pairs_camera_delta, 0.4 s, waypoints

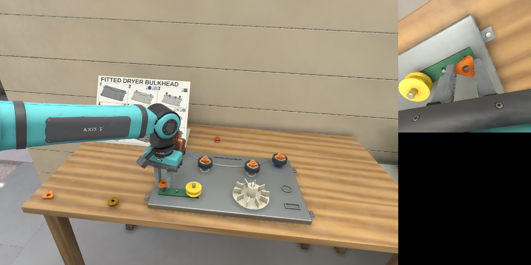R -114 161 769, -4 86 50, -94 -20 27, 28. Camera 595, 4 -86 -50

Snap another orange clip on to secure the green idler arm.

position x=+0 y=+5 z=+4 rotation rx=+0.0 ry=+0.3 rz=+0.0 grip=-10
